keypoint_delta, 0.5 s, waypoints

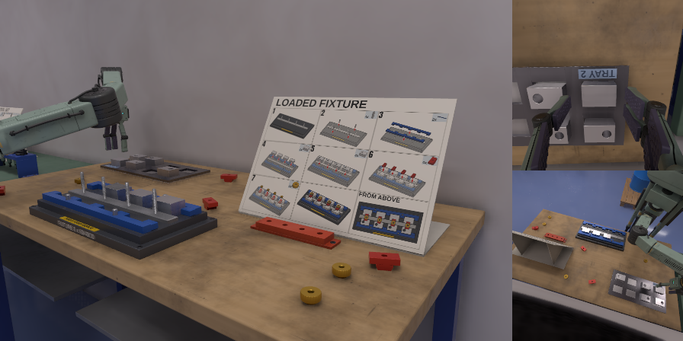R -502 223 1435, 0 100 -1, -76 0 65, 74. Base. Camera 1164, 0 22 98, 100 2 0

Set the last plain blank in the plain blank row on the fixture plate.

R501537505503499503501499500 B500500500
